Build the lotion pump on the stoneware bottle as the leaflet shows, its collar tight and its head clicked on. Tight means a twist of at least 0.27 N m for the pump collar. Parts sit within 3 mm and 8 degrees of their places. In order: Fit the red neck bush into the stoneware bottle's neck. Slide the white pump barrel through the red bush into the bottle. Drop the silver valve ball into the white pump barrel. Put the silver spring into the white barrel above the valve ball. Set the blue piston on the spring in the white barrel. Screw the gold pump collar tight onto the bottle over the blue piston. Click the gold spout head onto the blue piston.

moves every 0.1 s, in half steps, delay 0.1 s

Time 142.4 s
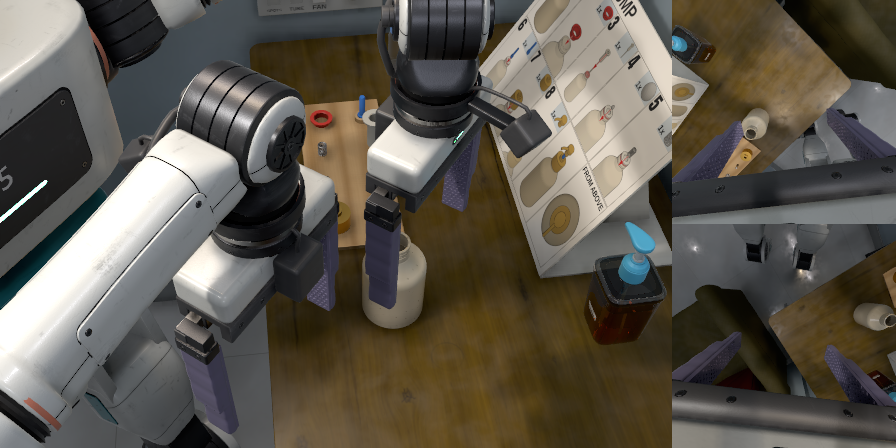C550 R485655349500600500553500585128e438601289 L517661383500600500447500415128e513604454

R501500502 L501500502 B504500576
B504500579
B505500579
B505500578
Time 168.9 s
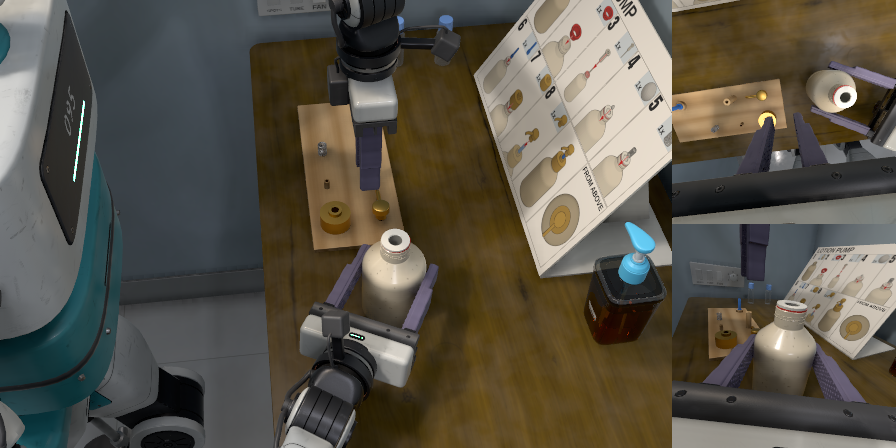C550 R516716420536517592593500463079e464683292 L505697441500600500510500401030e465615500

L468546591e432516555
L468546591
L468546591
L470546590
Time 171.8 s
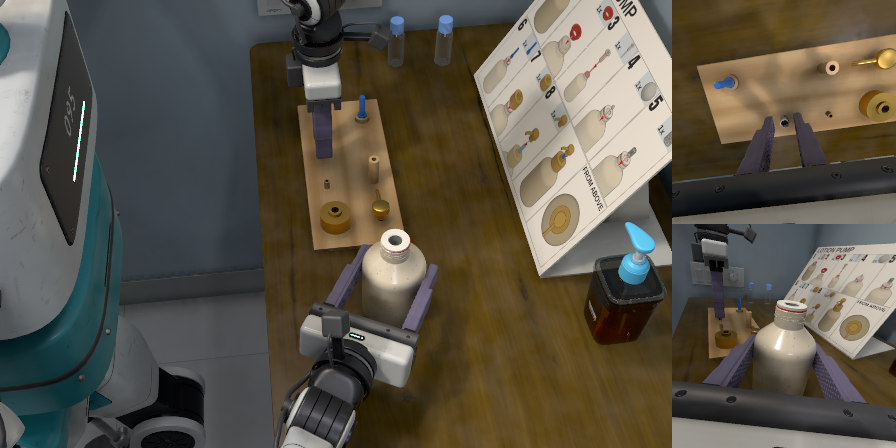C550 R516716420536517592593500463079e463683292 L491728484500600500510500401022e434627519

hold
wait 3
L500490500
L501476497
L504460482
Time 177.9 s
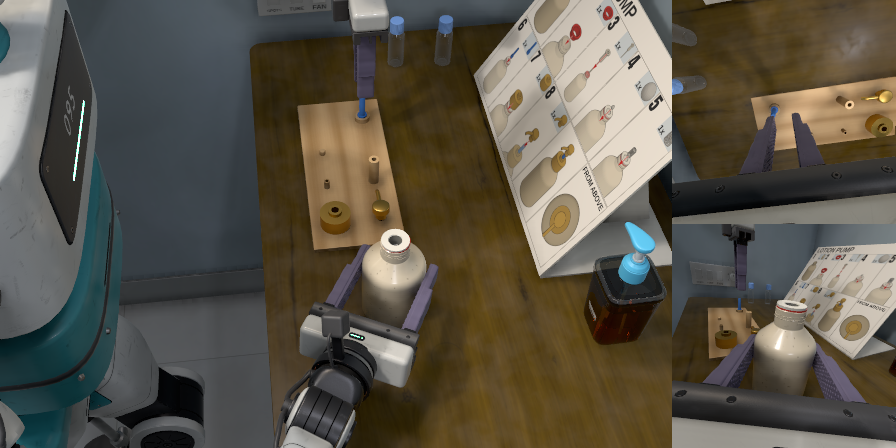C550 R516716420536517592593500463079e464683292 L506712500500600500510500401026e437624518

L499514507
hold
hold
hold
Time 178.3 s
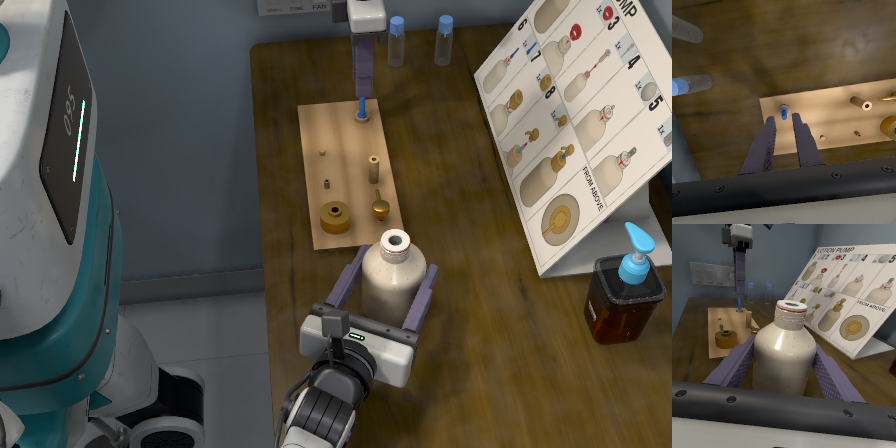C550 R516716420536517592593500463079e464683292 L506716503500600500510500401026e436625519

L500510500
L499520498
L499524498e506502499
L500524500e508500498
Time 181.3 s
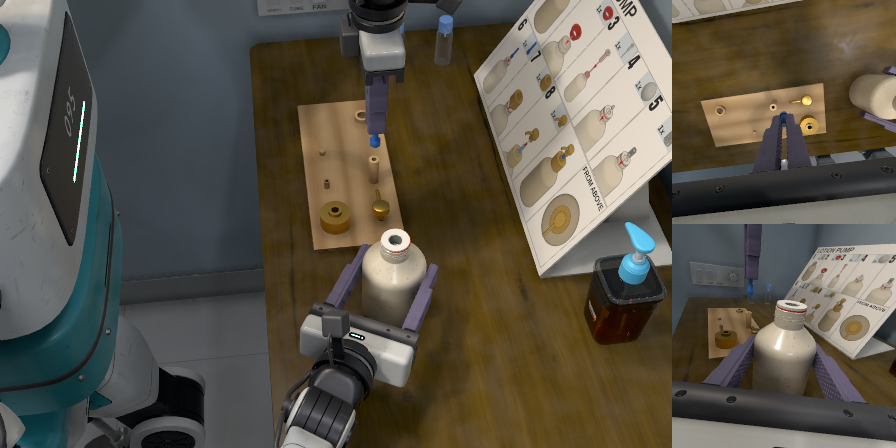C550 R516716420536517592593500463079e464683292 L510698461500600501510501401008e453617510

L509462408e550474457
L508462406e550472449
L510464405e549474446
L509470403
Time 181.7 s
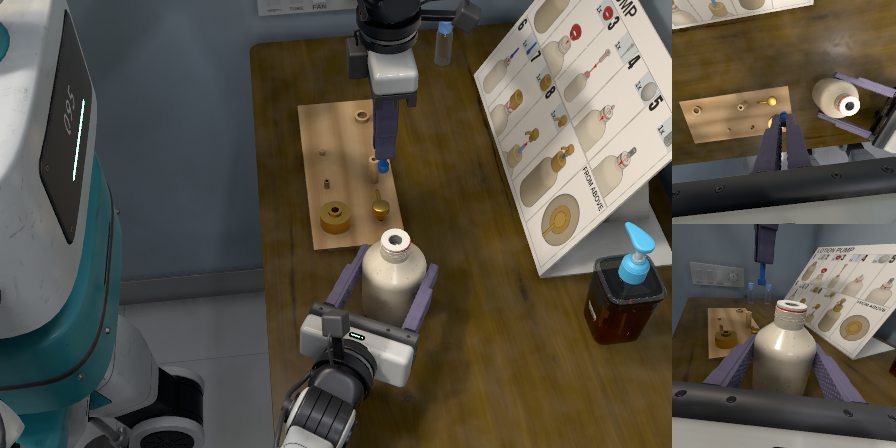C550 R516716420536517592593500463079e464682292 L512689440500600501510501401008e464612500

L509478403
L508492410
L506506420
L505514448
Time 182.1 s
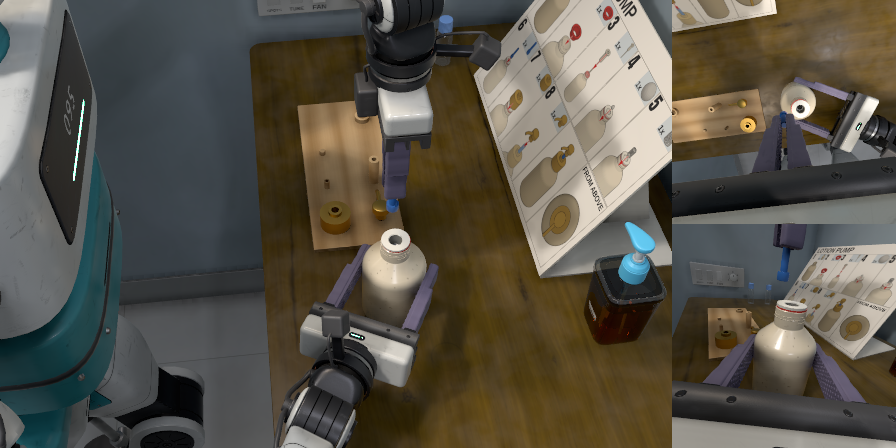C550 R517716420536517592593500463079e464682292 L513686420499600501510501401008e475609485

L504516473
hold
L499504498497500499500
hold
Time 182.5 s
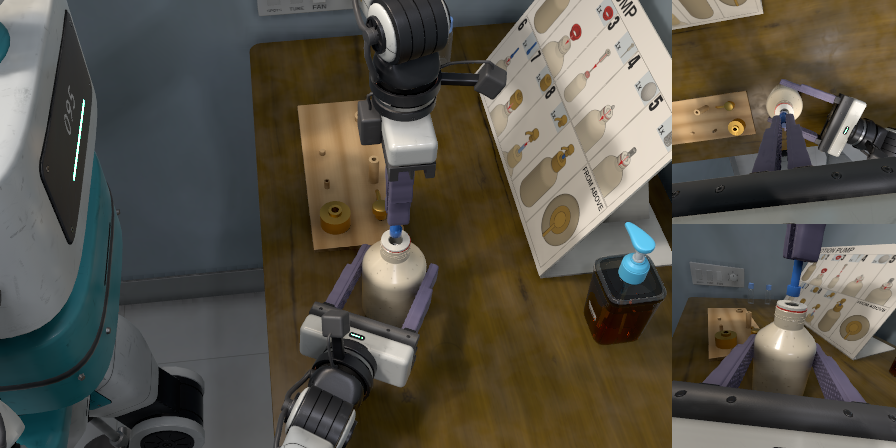C550 R516716420536517592593500463079e464682292 L514688414500600501510501401008e479610479

hold
L502502499
L502506499
L500512500
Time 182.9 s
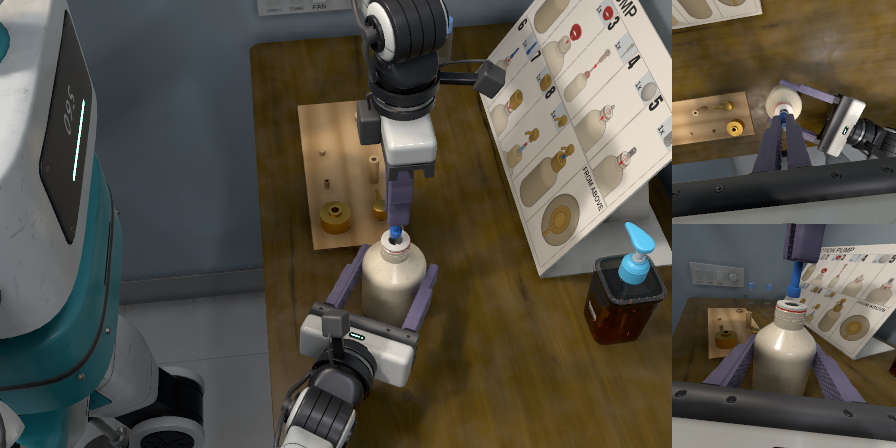C550 R516716420536517592593500463079e464682292 L514688414500600500510500401008e478611480

L500516500
L500516500
L500516500
L500516500
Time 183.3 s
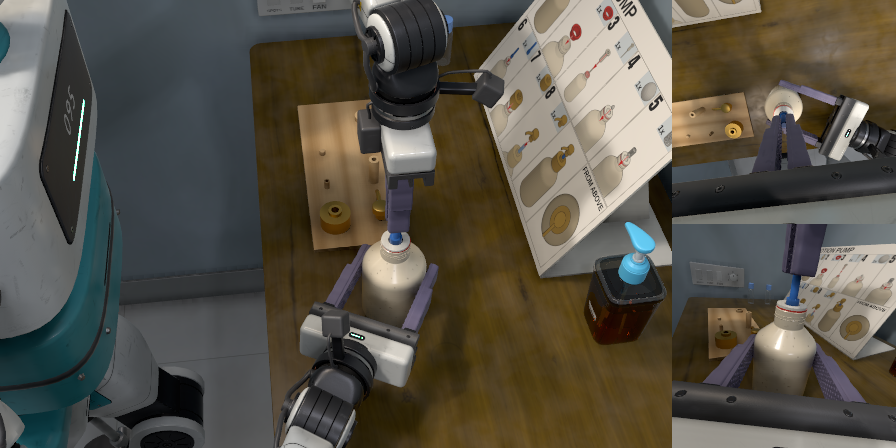C550 R516716420536517592593500463079e464682292 L514692414500600500510500401008e479612480

L501514502500500500512
hold
L500502500
hold
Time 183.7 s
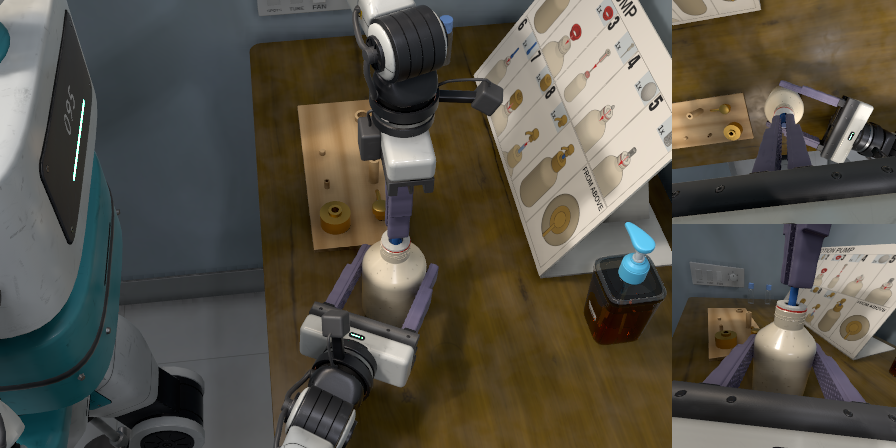C550 R516716420536517592593500463079e464682292 L514694414500600500510500401014e479614480

L500500500
hold
hold
L500488500
L499474503500496500540e496478500
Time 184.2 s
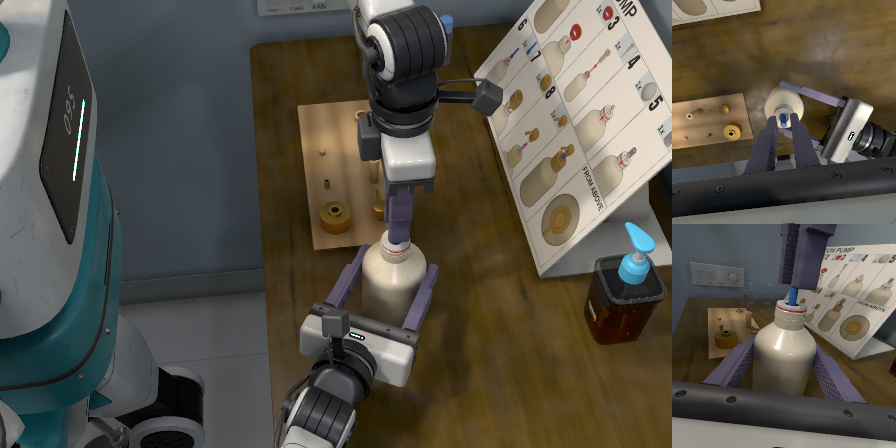C550 R516716420536517592593500463079e464682292 L514694414500600500510500401020e479614480

L493468513500476500540e489474510
L484470526500452500540
L477476543500438500531
L472482555500430500500
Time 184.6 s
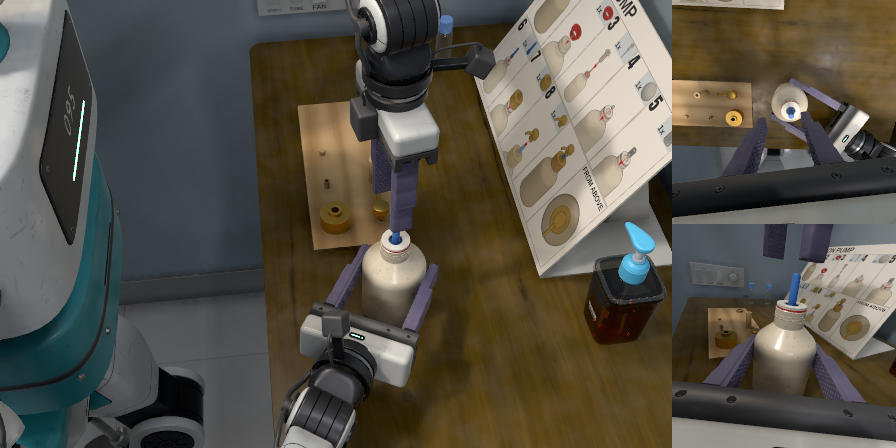C550 R516716420536517592593500463079e464682292 L512687418500600500534500406061e477609483

L468494557501420502500
L471508553501410502500
L474528549500404500500e468500539
L474542549500404500500e468506539
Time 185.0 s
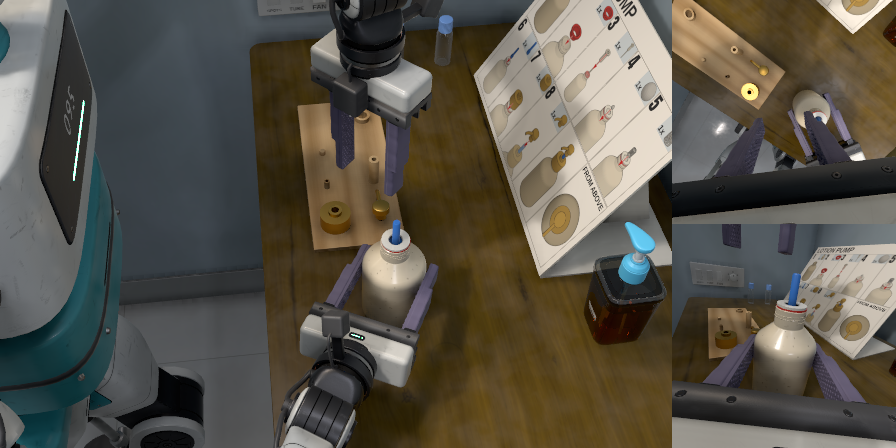C550 R516716420536517592593500463079e464682292 L506687430500600500583500444061e469608493

L473558548498406501500e471516535
L475572547498406501500
L477576543500408500500
L478576540500412500500
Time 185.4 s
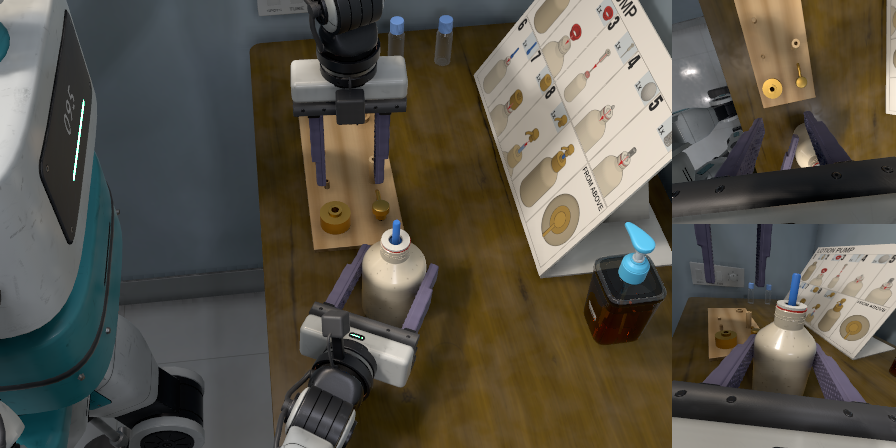C550 R516716420536517592593500463079e464682292 L500701441500600500599500512061e462611501

L480576535500412500500
L482572532500416500500
L490554521500442500500
L496534509500470500500
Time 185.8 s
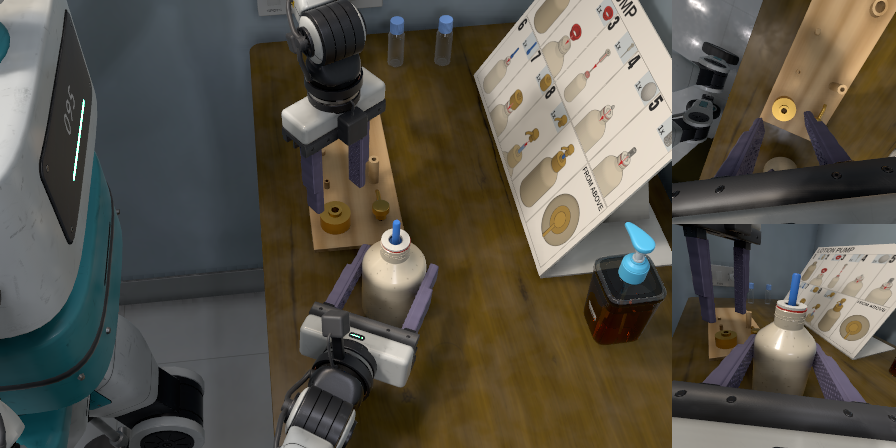C550 R516716420536517592593500463079e464682292 L496717448500600500573500568061e459619506

L499516503
Le504494495
hold
hold
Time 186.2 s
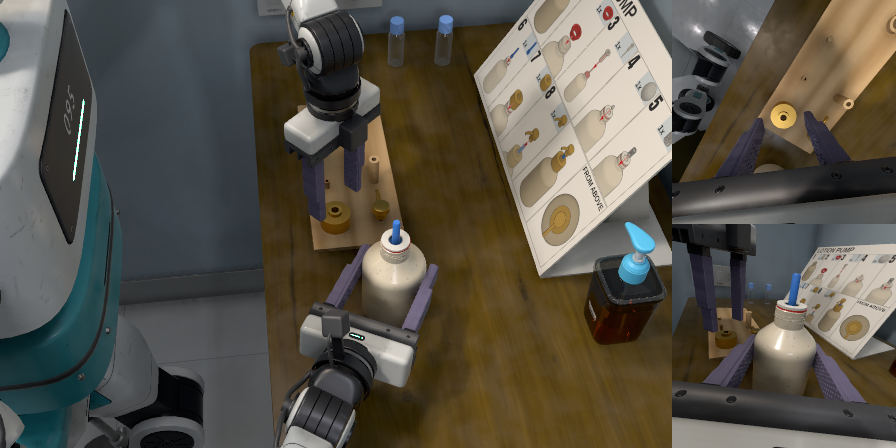C550 R516716420536517592593500463079e464682292 L496720449500600500568500574061e459621506

L500510500500500500500
L500518500
L500522500
L500524500
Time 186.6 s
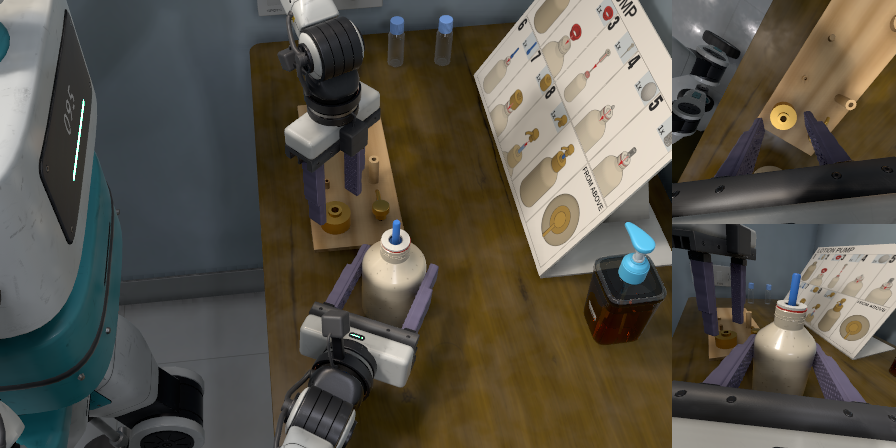C550 R516716420536517592593500463079e464682292 L496723449500600500568500574061e459621506

L500526500
L500526500
L500522500
L500518500
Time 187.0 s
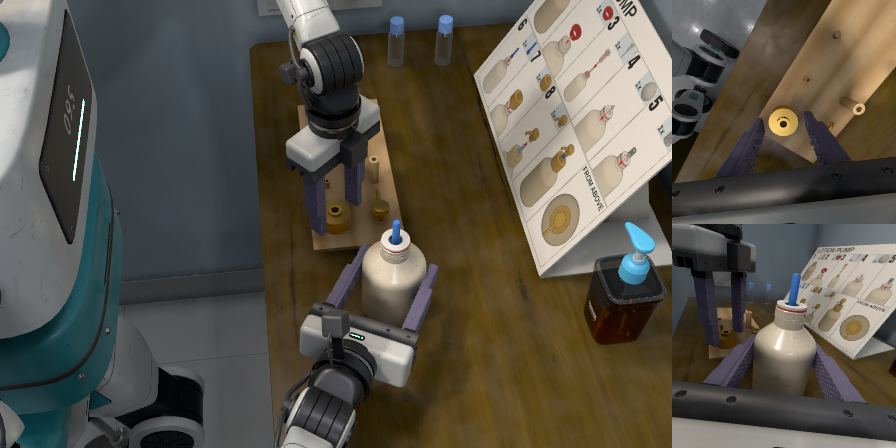C550 R516716420536517592593500463079e464682292 L496728449500600500568500574061e460624505

hold
L500502500
L500500500500500500476
hold
hold
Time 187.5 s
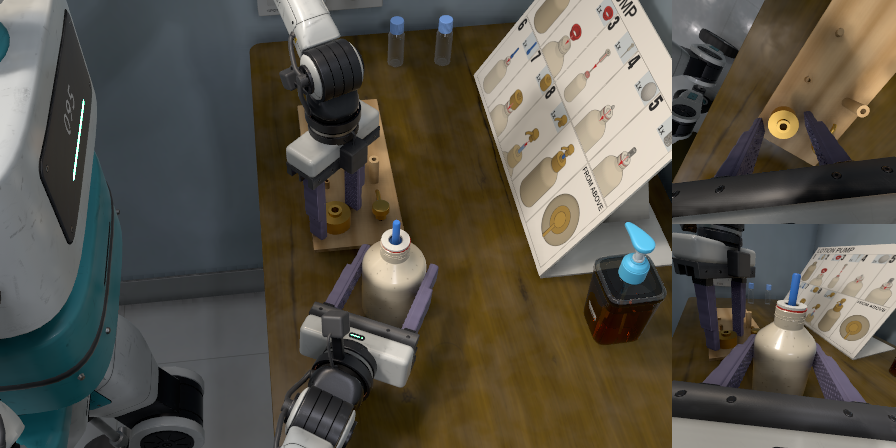C550 R516716420536517592593500463079e464682292 L496730449500600500568500574061e461626504

hold
hold
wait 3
L500490500
L501478497500494500500
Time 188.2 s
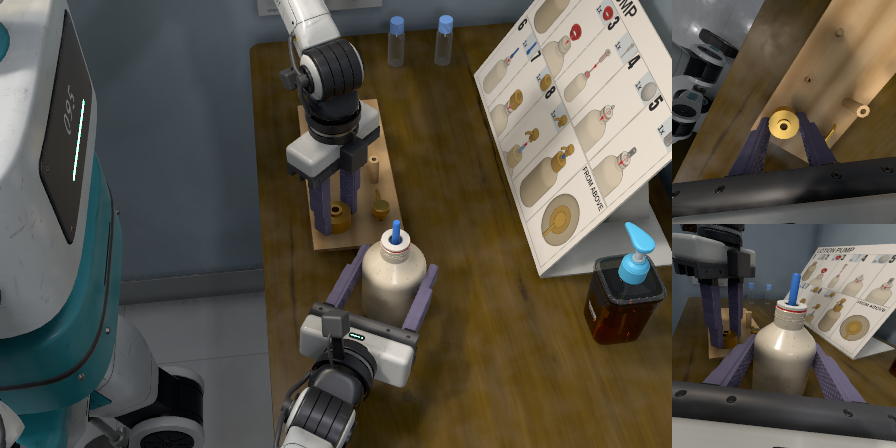C550 R516716420536517592593500463079e464682292 L496730449500600500568500574043e461626504

L506462490500468500500
L512450480500440500500
L516436469500426500500e513470486
L520424460500422500500
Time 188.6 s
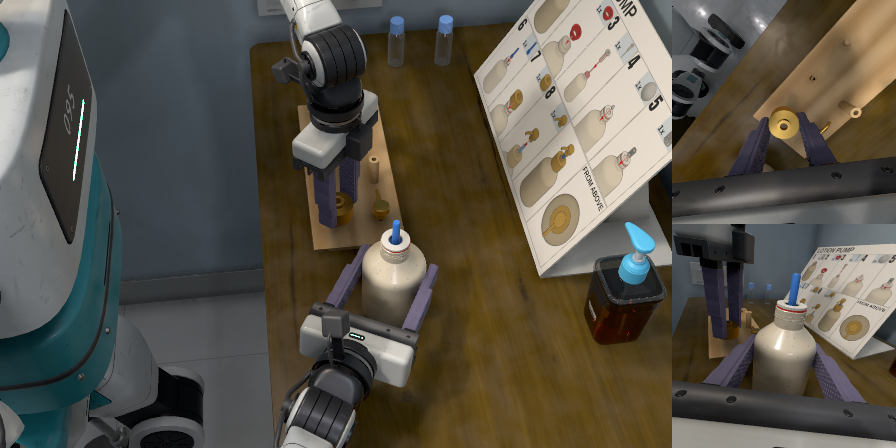C550 R516716420536517592593500463079e464682292 L497722447500600500548500587043e461623505

L523418457500416500500
L524420459500412500500
L525418456500412500500
L525416451500414500500e526454459
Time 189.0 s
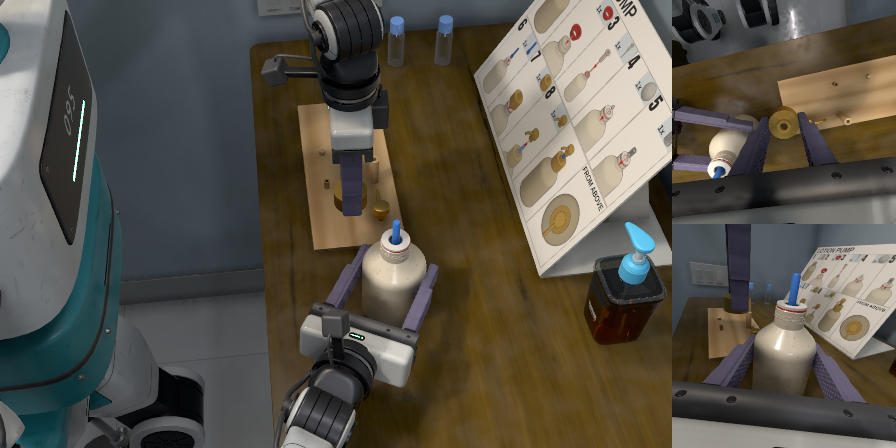C550 R516716420536517592593500463079e464683292 L502705438501600500488500599043e465615500

L527422448498412501500e526452455
L528434450498408501500
L525452453500404500500
L525470456500406500500
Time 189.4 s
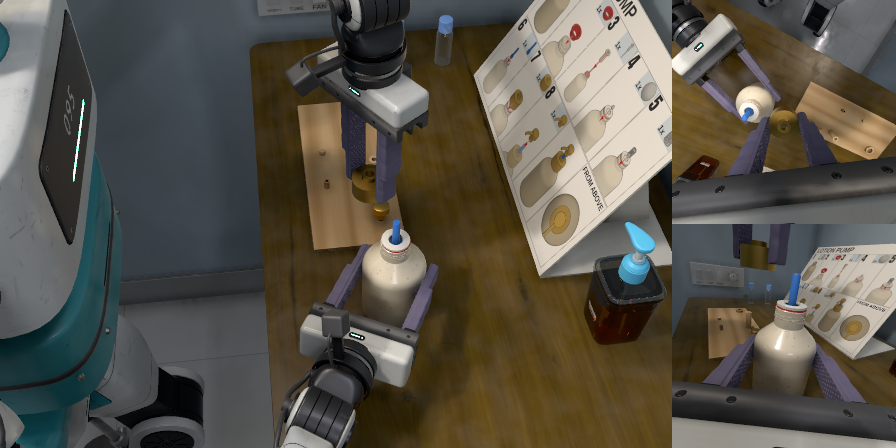C550 R516716420536517592593500463079e464682292 L507688427500600500429500570043e471606491

L525490456500418500500
L525502456500434500500
L517514467499452498500
L511518481499470498500
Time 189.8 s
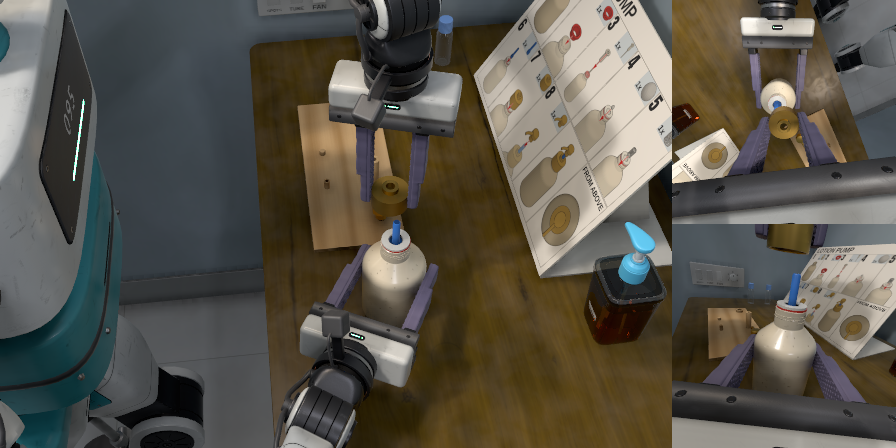C550 R516716420536517592593500463079e464682292 L513685417499600501401499516043e476603480

L505512493499486498500
hold
hold
L500500500498500501500
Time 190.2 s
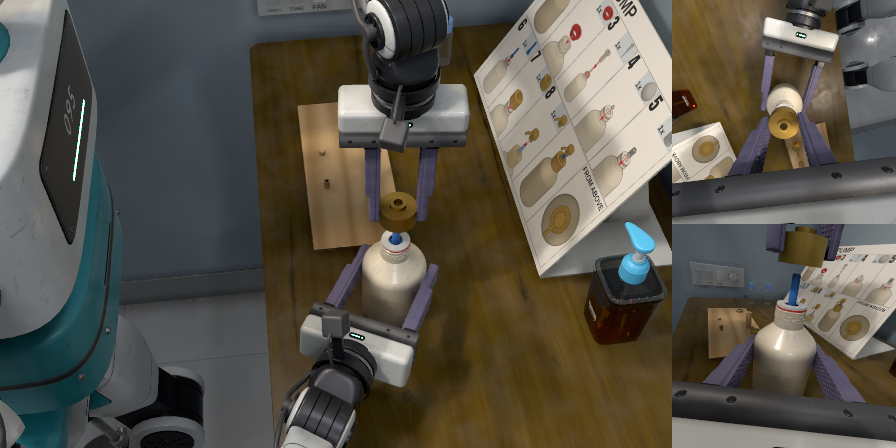C550 R516716420536517592593500463079e464682292 L514687414500600500400500502043e477604478

hold
hold
L500502500
L498508501
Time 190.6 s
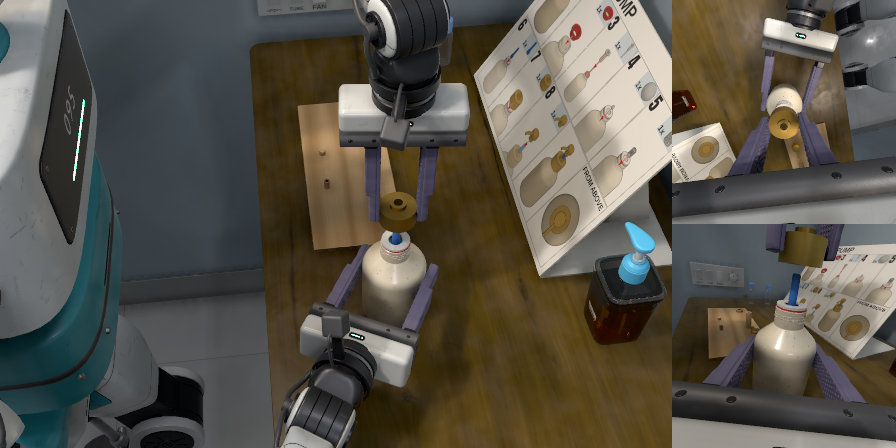C550 R516716420536517592593500463079e464682292 L514687414500600500400500502043e477604478

L498520501
L500532500e505506493
L500534500e505508493
L500528500
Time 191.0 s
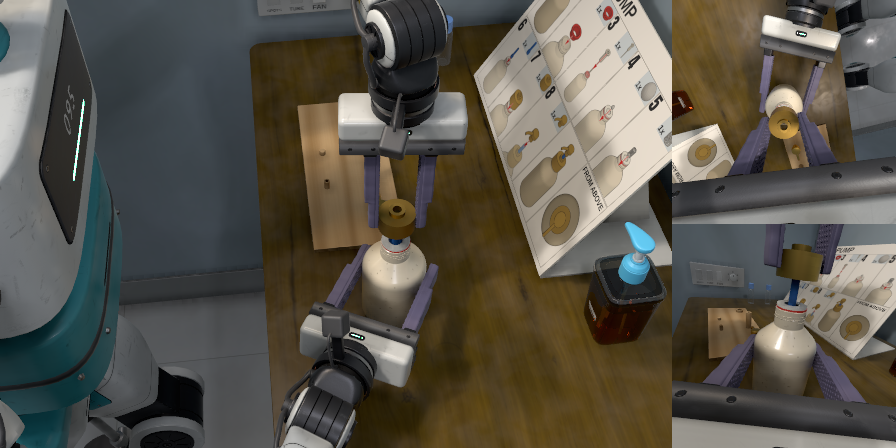C550 R516716420536517592593500463079e464682292 L514691414500600500400500502043e478605478

L498528501
L500526500
L500524500
L500520500502506499500
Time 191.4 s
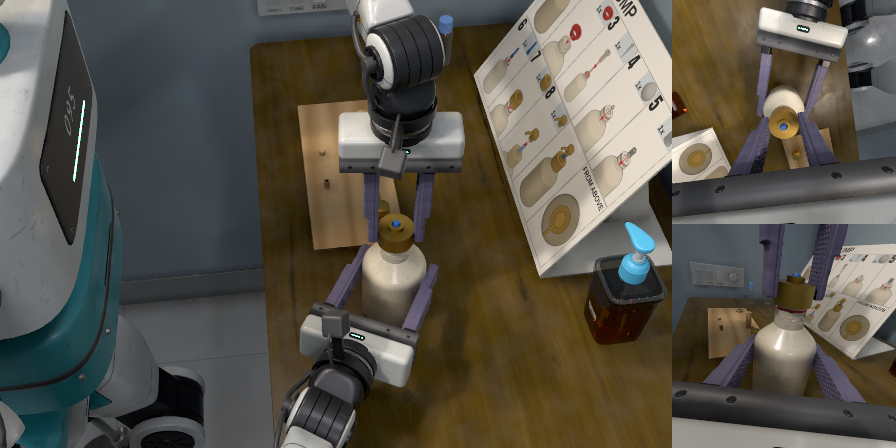C550 R516716420536517592593500463079e464683292 L514698414500600500400500502043e479608477

L500512500502542499500
L499506498500582500500
L500506500500600500500
L499506498500604500500
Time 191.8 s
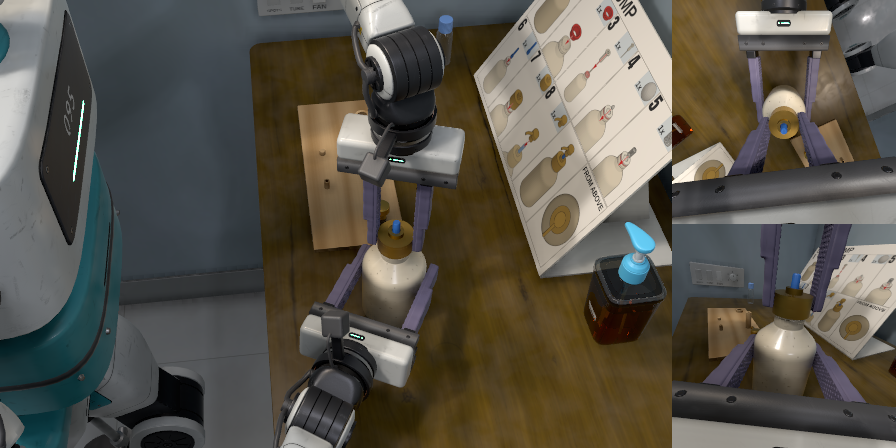C550 R517716420536517592593500463079e463683292 L514700415500600500405500532043e479610477

L499506498500604500500
L499506498500604500500
L500506500500604500500e501506502
L498506501500604500500
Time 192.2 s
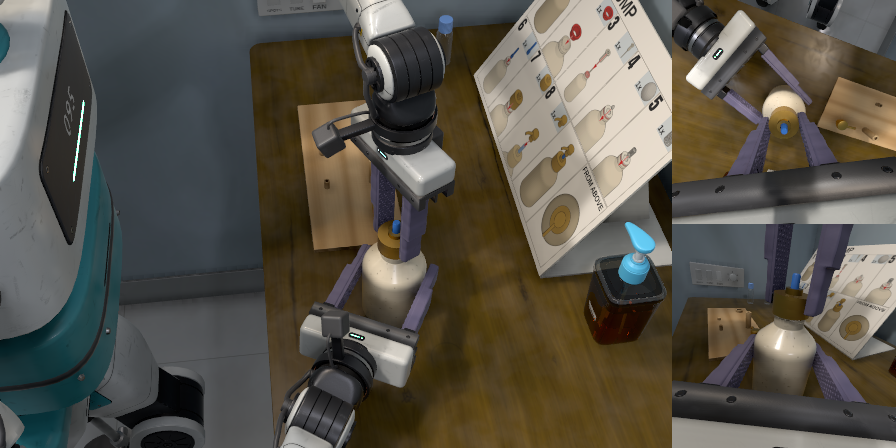C550 R517716420536517592593500463079e463683292 L514700414500600500454500589043e480613478

L498506501500604500500
L498506501500604500500
L498506501500604500500
L498506501502604499500
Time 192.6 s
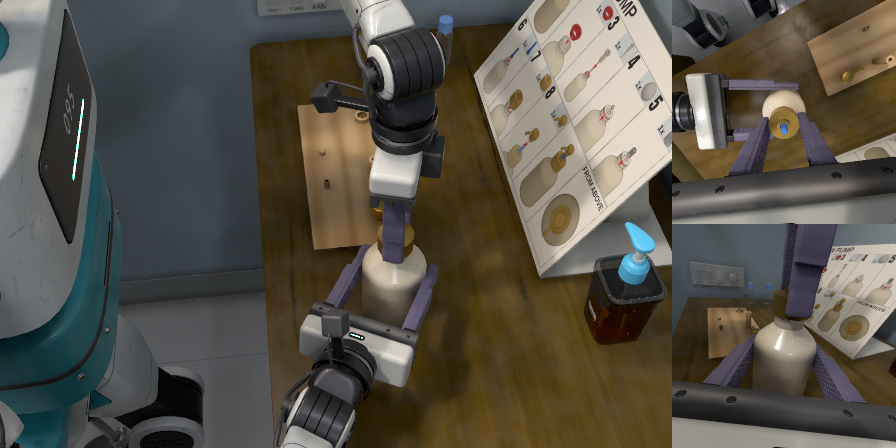C550 R517716420536517592593500463079e463682292 L514700414500600500530500595043e480614479

L498506501502604499500
L500506500500604500500e500504500
L501506502500604500500
L501506502502604499500
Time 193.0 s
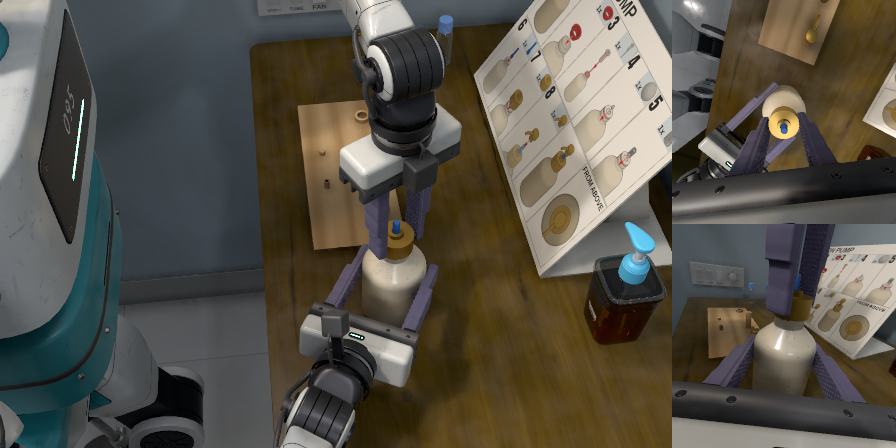C550 R517716420536517592593500463079e463683292 L514700414500600500588500548043e480616479

L501506502502604499500
L501506502502604499500
L501506502500604500500
L501506502500604500500e499502503
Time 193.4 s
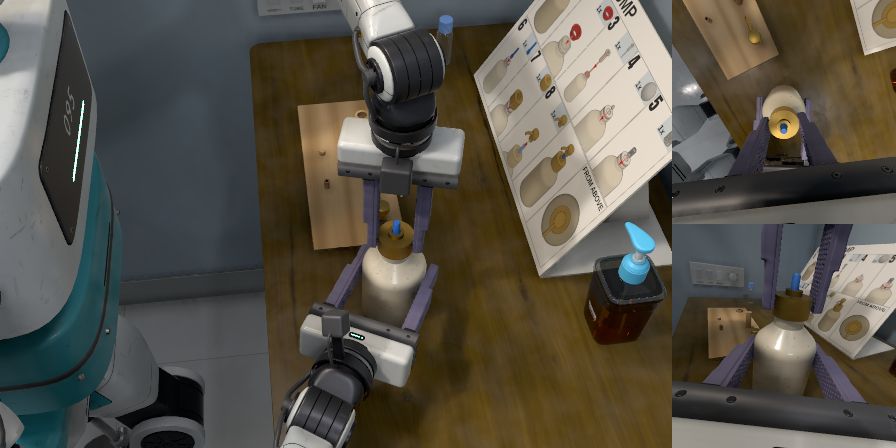C550 R517716420536517592593500463079e463683292 L514700414500600500596500472043e480617479

L501506502501604497500
L501506502499604498500
L503506501500604500500
L502506499500604500500
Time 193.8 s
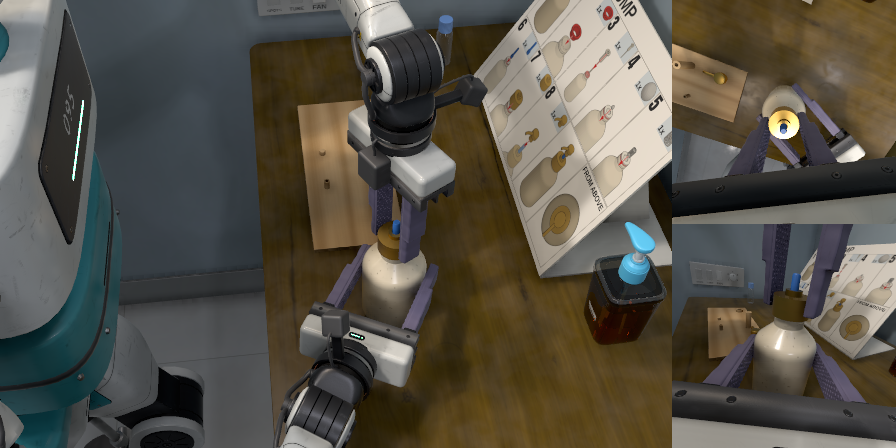C550 R517716420536517592593500463079e463683292 L514700414500600500549500413043e480618480

L502506499499604498500
L502506499499604498500
L502506499500604500500e500500500
L502506499500598500500
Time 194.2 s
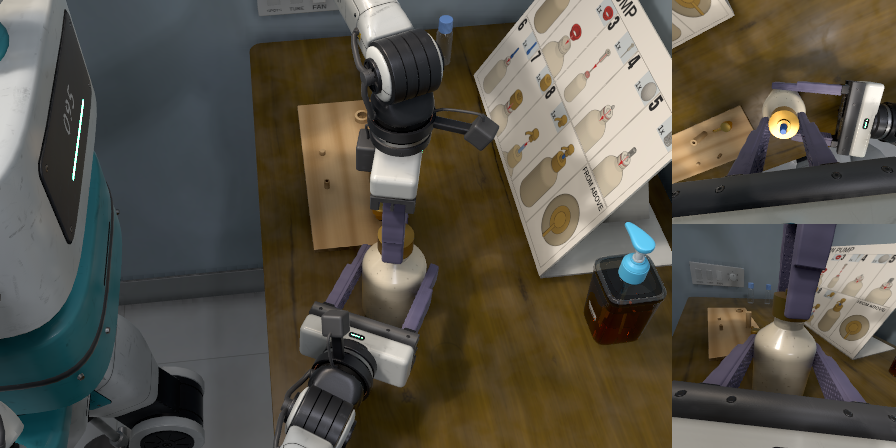C550 R517716420536517592593500463079e464682292 L514700414500600500475500403043e480620480

L502504499500562500500
hold
L502504499499504498500
hold
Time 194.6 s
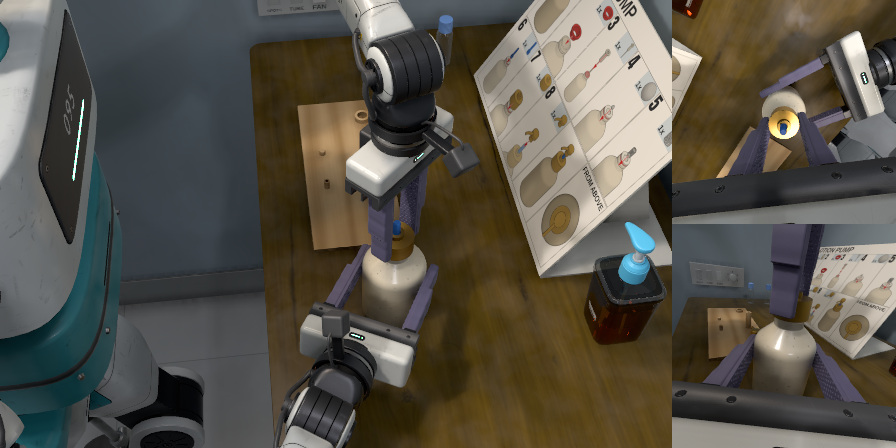C550 R517716420536517592593500463079e464682292 L514701414500600500434500425043e480619480

hold
L500500500500500500500
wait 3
L500500500500500500511
hold
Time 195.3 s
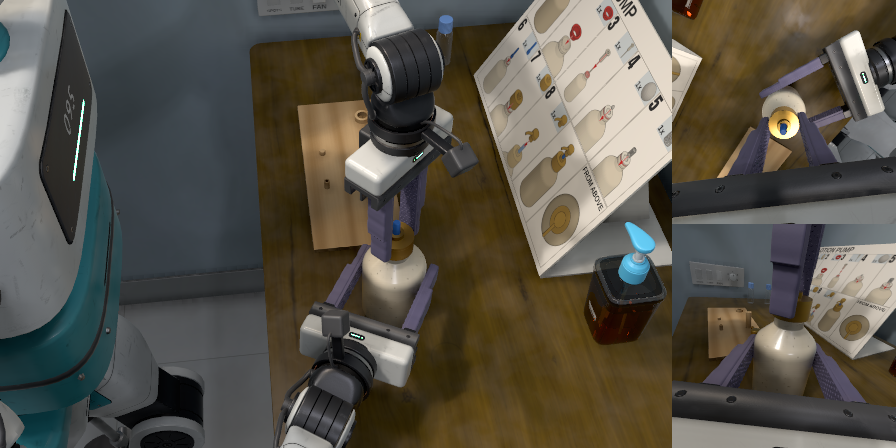C550 R517716420536517592593500463079e463683292 L514701414500600500434500425043e480619480

hold
hold
L500500500500498500500
L502502499500464500500
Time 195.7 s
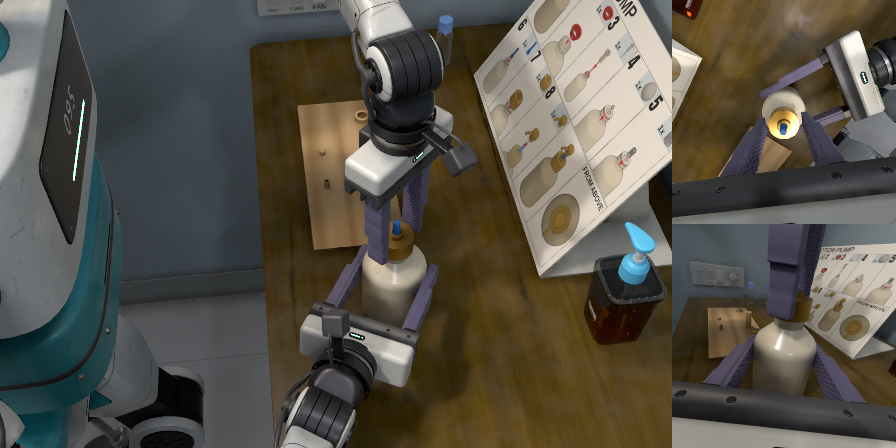C550 R517716420536517592593500463079e464682292 L514701414500600500434500425054e480619480

L502504499500420500500
L499504498500398500500
L500502500500392500500
L500500500500392500500e501494497
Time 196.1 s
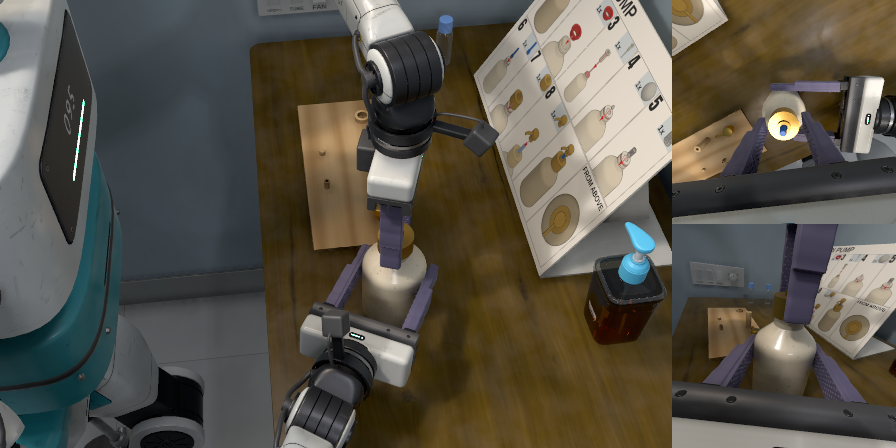C550 R517716420536517592593500463079e464682292 L514701414500600500487500401054e480620480

L500500500500392500500
L502500499499392498500
L502500499499392498500
L500500500498392501500e498490501
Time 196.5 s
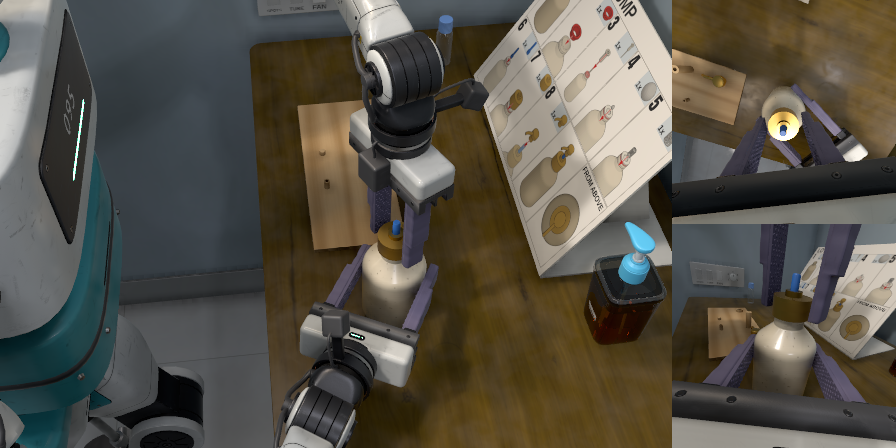C550 R516716420536517592593500463079e464682292 L514701414500600500563500423054e480619479

L499500498498392501500
L500500500500392500500
L500500500500392500500
L500500500500392500500
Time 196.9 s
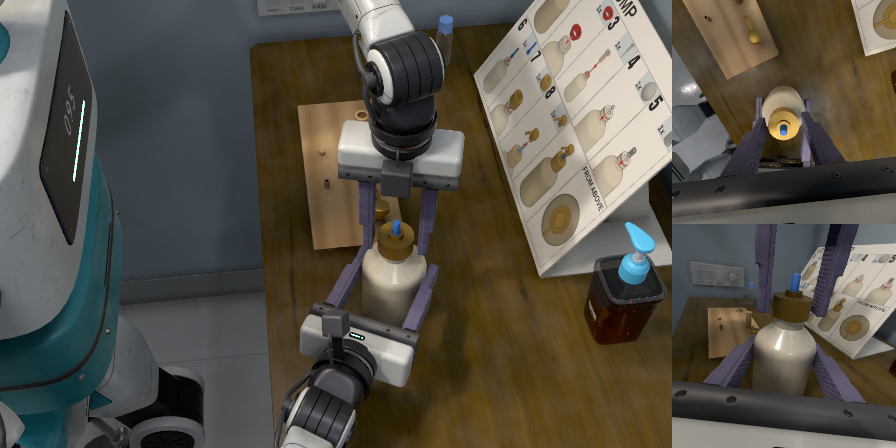C550 R516716420536517592593500463079e464683292 L514701414500600500600500493054e480617479

L500500500500392500500
L500500500500392500500e498490501
L500500500500392500500
L500500500500392500500
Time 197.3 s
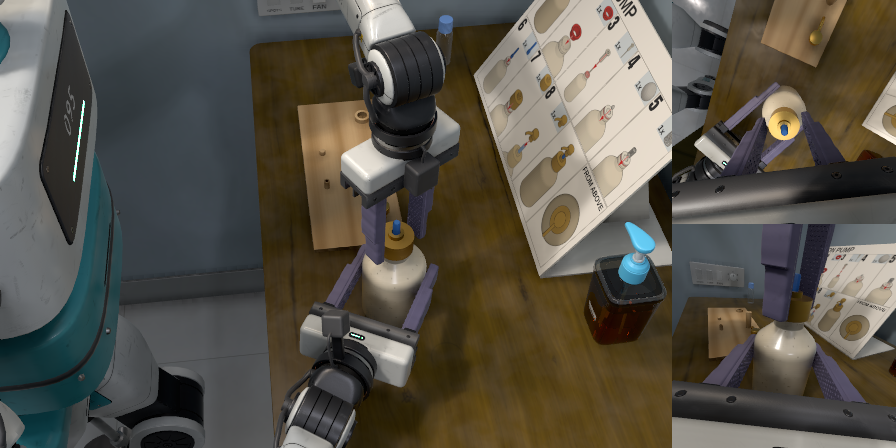C550 R516716420536517592593500463079e464683292 L514701414500600500574500568054e480616479

L500500500499392498500
L500500500499392498500
L500500500500392500500e499488498
L500500500500392500500
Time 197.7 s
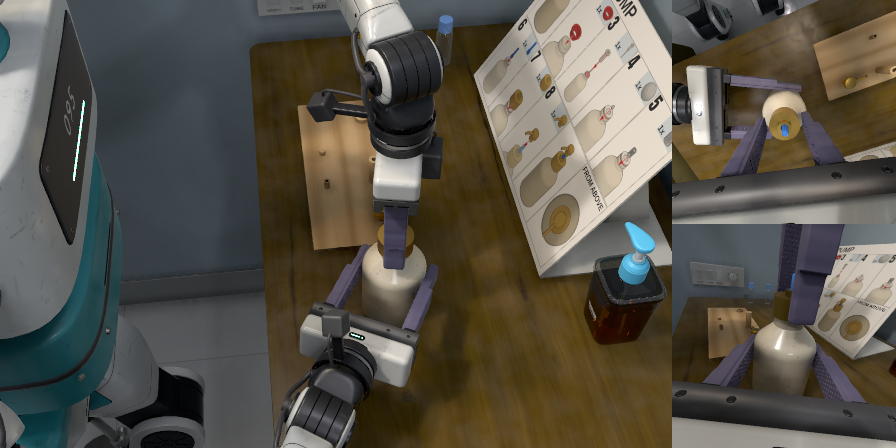C550 R516716420536517592593500463079e464683292 L514701414500600500501500600054e480615479

L500500500500392500500
L500500500500392500500
L500500500500392500500e500488496
L500500500500392500500
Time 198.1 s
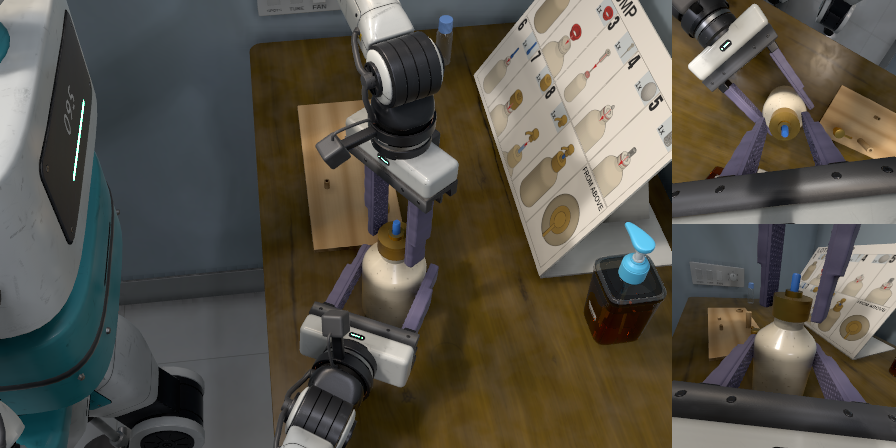C550 R516716420536517592593500463079e464682292 L514701414500600500428500569054e480613478

L500500500500394500500
L500500500500428500500
L500500500500472500500
hold
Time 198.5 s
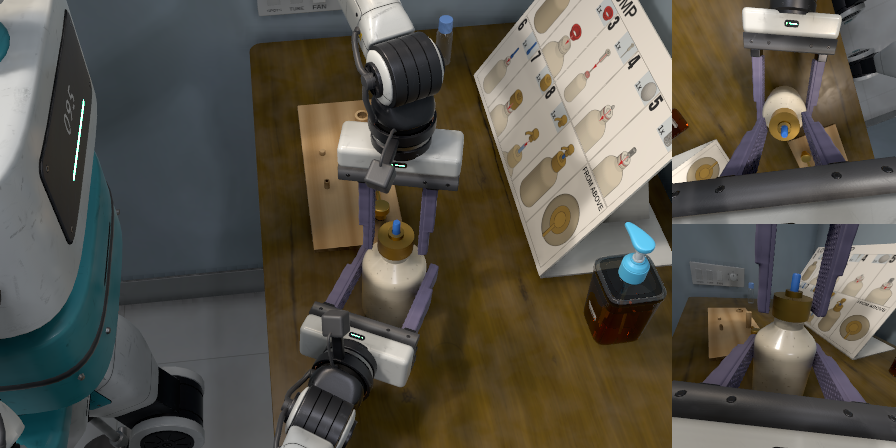C550 R516716420536517592593500463079e464682292 L514701414500600500401500514054e480611477

L500500500500500500484
hold
hold
hold
hold
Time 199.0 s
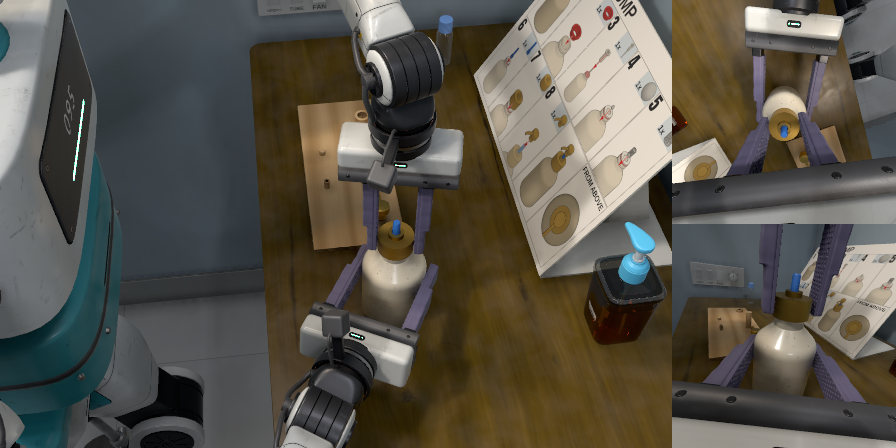C550 R516716420536517592593500463079e464682292 L514701414500600500401500513043e480611477

hold
L500500500500504500500
L500500500500538500500
L500500500500580500500
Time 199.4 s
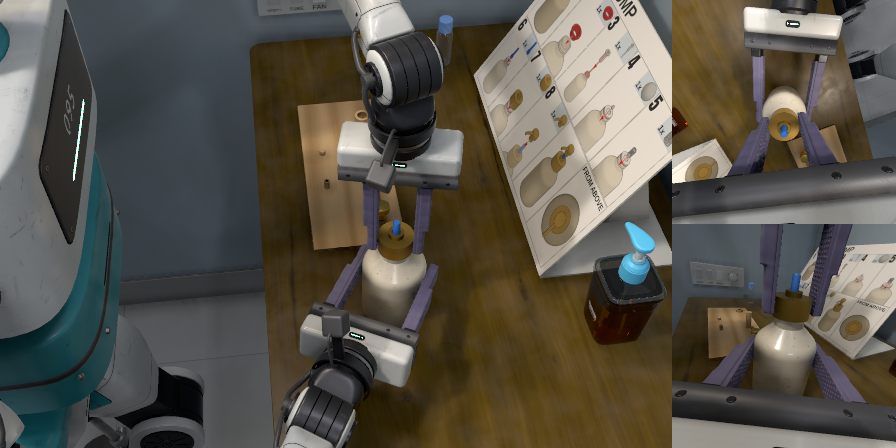C550 R517716420536517592593500463079e464682292 L514701414500600500402500518043e480611477

L500500500500602500500
L500500500500608500500e499502503
L500500500500610500500
L502500499500610500500
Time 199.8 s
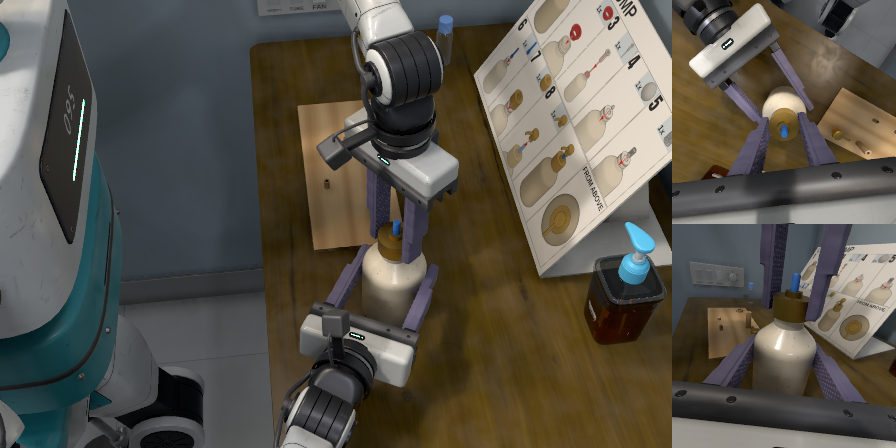C550 R517716420536517592593500463079e463682292 L514701414500600500441500581043e480613478

L502500499500608500500
L502500499500608500500
L502500499500610500500
L502500499500610500500
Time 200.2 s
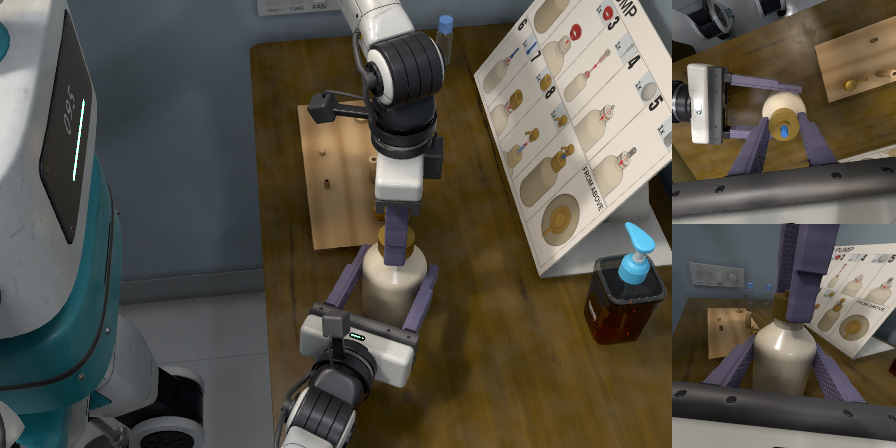C550 R517716420536517592593501463079e464682292 L514701414500600500519500598043e480615478

L502500499500610500500e500502500
L502500499499610498500
L502500499499608498500
L502500499502608499500
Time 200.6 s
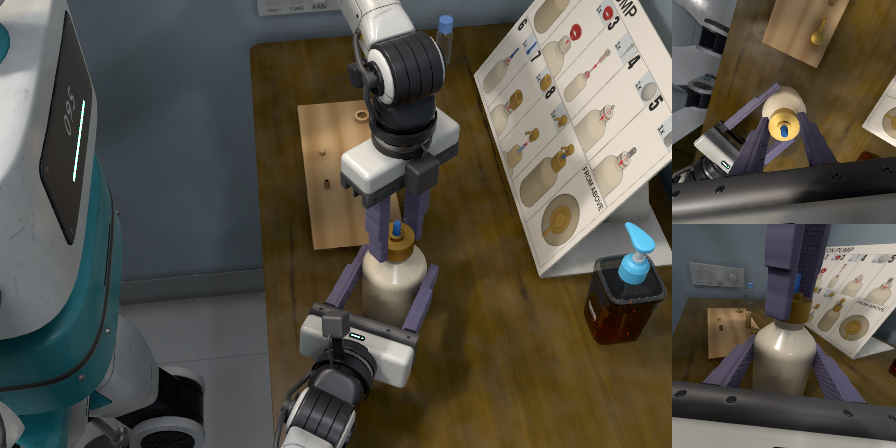C550 R517716420536517592593500463079e463683292 L514701414500600500585501553043e480616479

L501500497502610499500
L501500497499610498500
L502500499499610498500e499502503
L501500497499610498500
